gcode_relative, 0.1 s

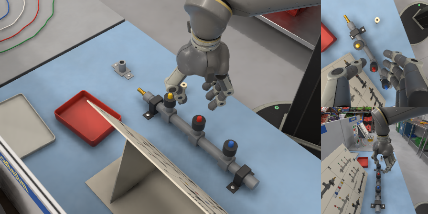R 567 -338 141, -6 -4 -100, -59 81 1, 45, tips 0 -35 176, 30 32 178, 0 34 178, -30 32 178. Camera 1212 -143 865, -60 -27 -76, -44 90 3

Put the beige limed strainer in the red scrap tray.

G91 G1 X-14.4 Y-9.9 Z-4.6 A-0.5 B1.2 C11.0 S45.7
